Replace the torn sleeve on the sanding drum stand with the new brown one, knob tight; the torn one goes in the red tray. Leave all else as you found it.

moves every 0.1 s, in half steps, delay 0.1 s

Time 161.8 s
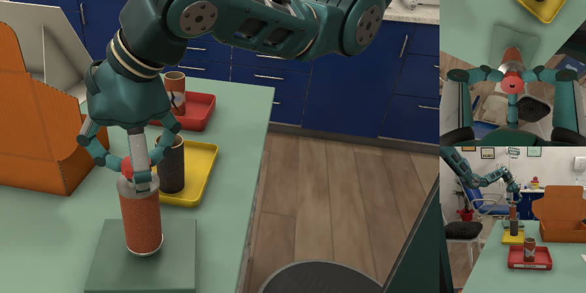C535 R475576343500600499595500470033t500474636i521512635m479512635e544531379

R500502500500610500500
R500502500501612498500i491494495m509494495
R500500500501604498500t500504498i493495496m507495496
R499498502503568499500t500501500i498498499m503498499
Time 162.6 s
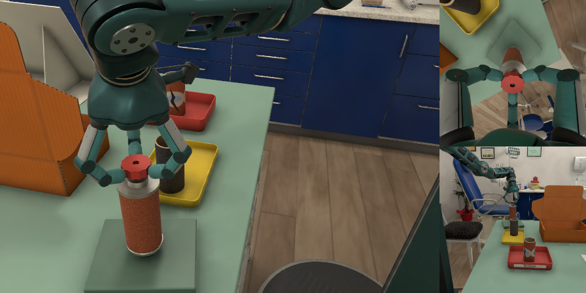C535 R475575343500600500523500403037t500473636i523513636m477513636e531513367

R498500499500410500500t500499500
R502500501500392500500
R501498503500390500500
R501500503499392502500i499499500
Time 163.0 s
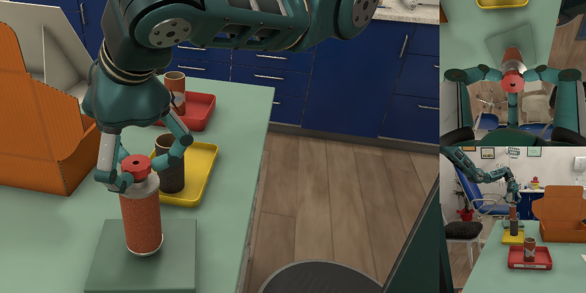C535 R475575343501600500577499436038t500471636i524514635m477513635e538524372

R499500502499390502500
R499500502500390500500
R499500502500396500500t500503501i501500501m501499501
R499500502499432502500t500502500i499500500m500500501
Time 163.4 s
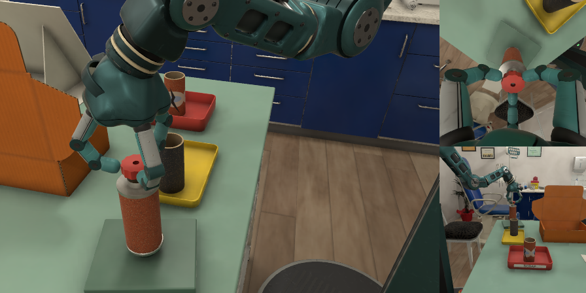C535 R475575343500600501599500512038t500472636i523513635m477513635e545533380

R500500500497480501500t500503499i496498499m504498499
R502502501499540497500t500505497i492495496m508495496
R502502501501586498500t500505497i491495495m508495495
R500502500500608500500t500505498i493496496
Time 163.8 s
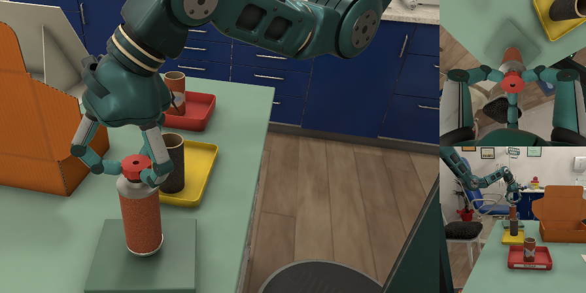C535 R475575343501600500599499511034t500475635i522513635m478513636e545534382

R498500499500612500500t500505498i492496496m509495495
R498500499500612500500
R498500499502612501500
R498500499501612498500m508495496
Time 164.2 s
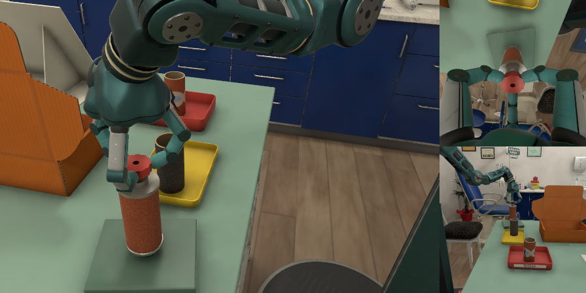C535 R475575343500600499575500434033t500475635i522512635m478513635e541527374

R498500499501606498500t500504498i494497497m506496497
R498500499501570498500t500501499i498499499m502499499
R498500499500530500500t500499500i501500500m499500500
R500500500500504500500t500499500m499501500
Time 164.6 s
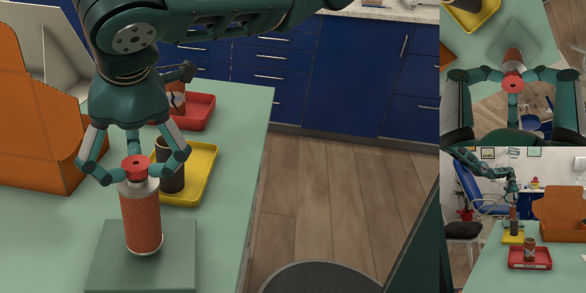C535 R475575343500600500523500403034t500475635i522513635m478513635e531514367

R500500500498488499500t500499500i501500500m499501500
R498500499499450497500t500499500
R500502500499412497500
R502502501500392500500
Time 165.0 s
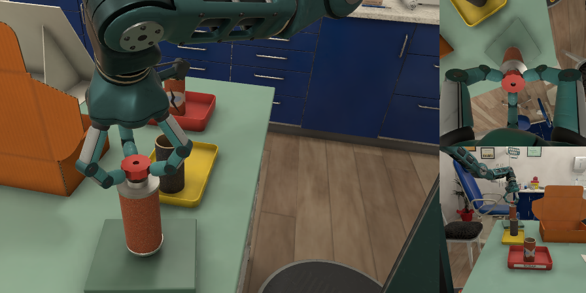C535 R475575343500600500545500411038t500473635i524514636m477513635e533516368

R502500501499390502500i499499499
R501498503500390500500
R501500503500390500500
R500502500499390502500
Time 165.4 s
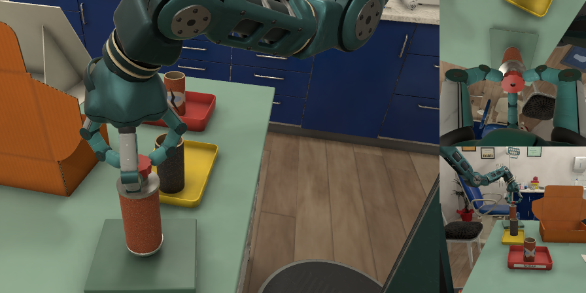C535 R475575343501600500596499472038t500473635i524514635m477513635e542529376

R499502502499398502500t500502501i501501501m499500501
R499500502499432502500t500501501i499499501m501499500
R499498502500478500500t500504499i495497498m506497498
R502500501499538497500t500506497i491495495m509495495
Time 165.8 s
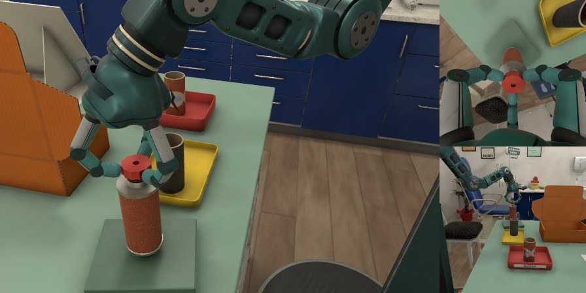C535 R475575343499600500595501532037t500474636i524514636m476514636e545534383

R502502501499588497500i492496496
R500500500500610500500t500506497i492495496m509495495
R500500500502612501500t500507497m510494495
R500500500502612501500
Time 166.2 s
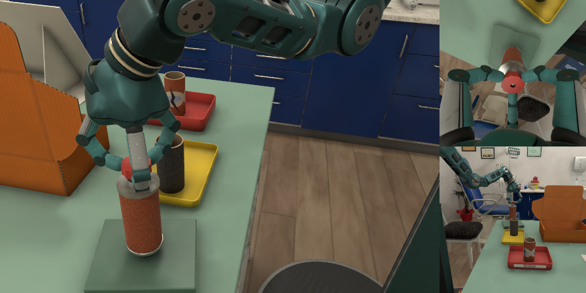C535 R475575343501600499596499471034t500475635i522513635m478513635e544531379

R498500499502614501500
R498500499501612498500
R498500499500604500500
R500498500500566500500
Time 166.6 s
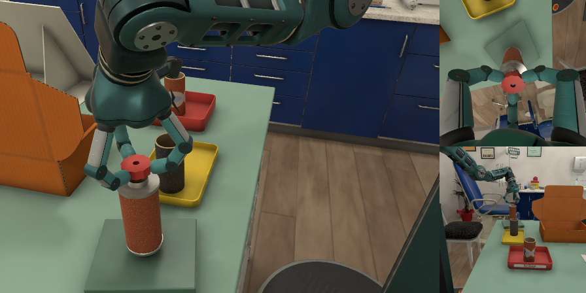C535 R475575343500600500543500410033t500475635i522513635m478513635e535520369

R500498500501524498500
hold
R500500500500500500500t500504498i494497498m506496497
hold
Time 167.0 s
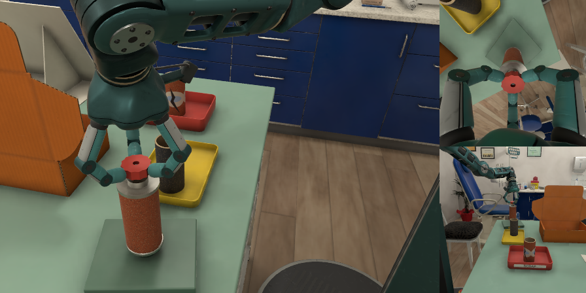C535 R475575343500600500524500403033t500475636i522513635m478513636e531513367

hold
R498500499500502500500t500503498i496497498m505497497
R498500499500504500500t500501499i498499499m502499499
R498500499498502499500t500499500i501500500m499500500
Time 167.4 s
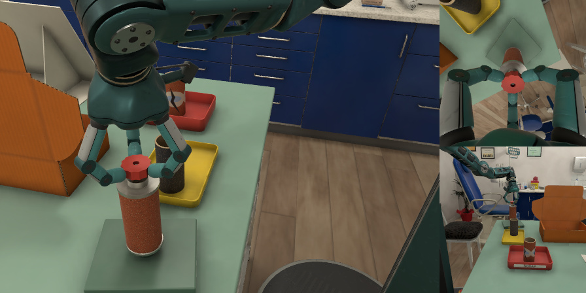C535 R475575343500600500523500403034t500475636i522513636m478513636e531513367

R500500500498490499500t500499500m499501500
R498500499500450500500t500498500i501501500m498501500
R500502500500412500500t500499500
R502502501500394500500
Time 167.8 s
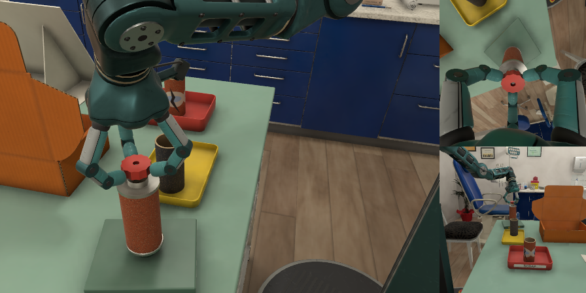C535 R475575343500600500546500411038t500473636i524514636m476514636e533516368

R501500503500390500500
R501500503499390502500
R501500503499390502500
R501500503500390500500
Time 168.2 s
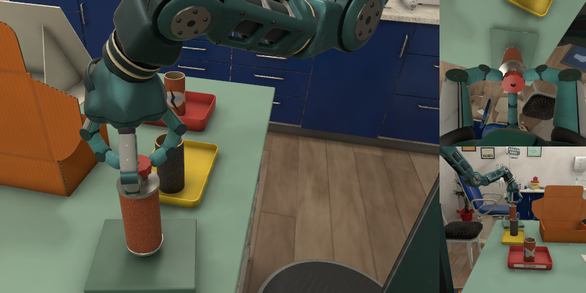C535 R475575343500600500596499472039t500473636i524514636m476514636e542529376

R499500502500396500500t500503501i498499501m502499501
R499500502499432502500t500502500i499499500m502499500
R500500500499480502500t500504498i495497497m506497497
R502502501500540500500t500506496i491495494m509495494
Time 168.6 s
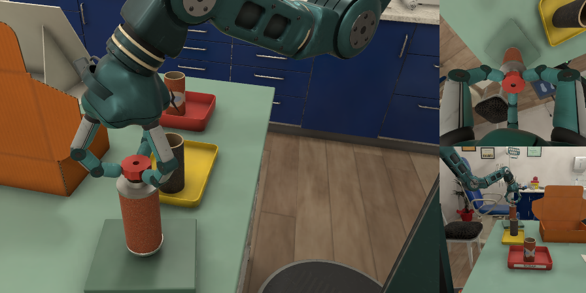C535 R475575343500600500595500532037t500474636i524514636m476514637e545534383

R502502501501586498500t500505497i493496496m508496495
R500500500500608500500m506496497
R500498500500612500500t500505498i493496497m507496496
R500498500500612500500m508495496
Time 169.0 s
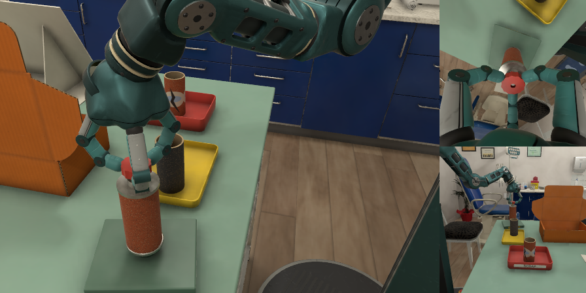C535 R475576343500600500596500471034t500476635i522513635m478513635e544531379

R501498498500612500500t500506497i492495496
R499500497503614499500
R498498499503606499500t500504498i494496497m506496497
R500498500503568499500t500501499i498499499m502499499
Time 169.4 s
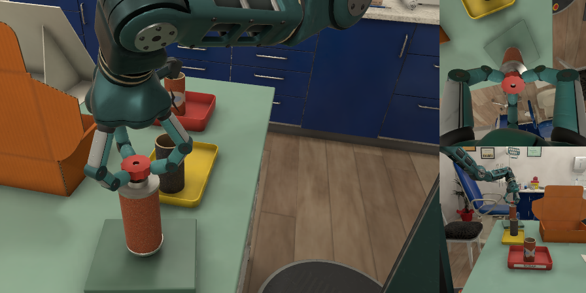C535 R475576343500600500543500410033t500476635i522513635m478513635e535520370

R498498499500530500500t500499500i501500500m499500500
R498498499498506499500t500499500m499501500
R500500500498488499500t500499500i501500500
R500500500501450498500
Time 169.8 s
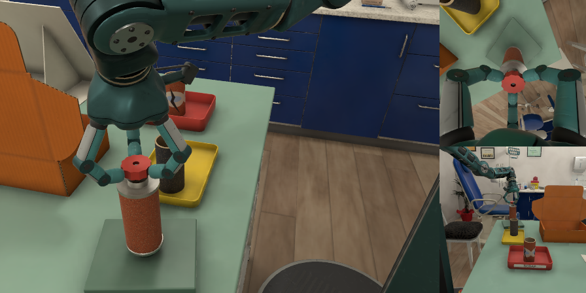C535 R475575343500600500523500403037t500474636i524514636m477513636e531513367

R501500498501412498500m499500500
R503500499500394500500
R501500503499390502500
R501500503500390500500
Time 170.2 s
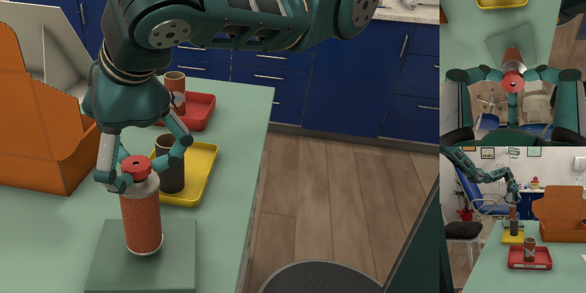C535 R475575343500600500577500436038t500473636i524514636m476514636e538523371

R501500503500390500500
R500502500500388500500
R499502502499396502500t500500501i498499501m502499501
R499500502499432502500t500501500i499499500m501499500
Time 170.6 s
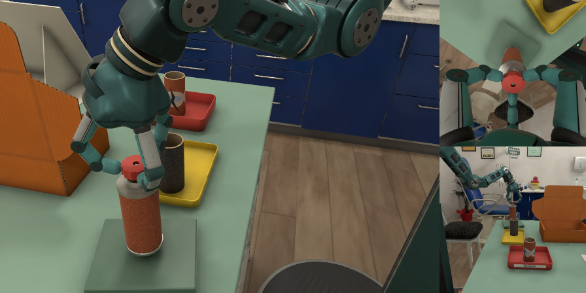C535 R475576343500600501599499513038t500473636i524514636m476514636e545533380

R499500502500480500500t500504499i495497498m505497498
R502500501498540499500t500507497i491495495m509495495
R502500501498586499500
R500500500500608500500t500504498i494497497m506496496
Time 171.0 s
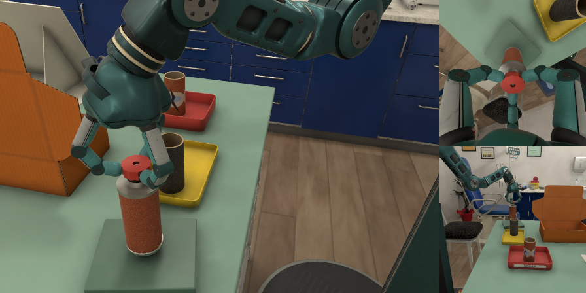C535 R475576343500600500599500511034t500475635i522513635m478513636e545534382

R500500500503612499500t500505498i494496497m507496496
R500500500500614500500t500505497i493496496m508495495
R500500500500612500500t500506497i492495495m509495495
R499500497501612498500
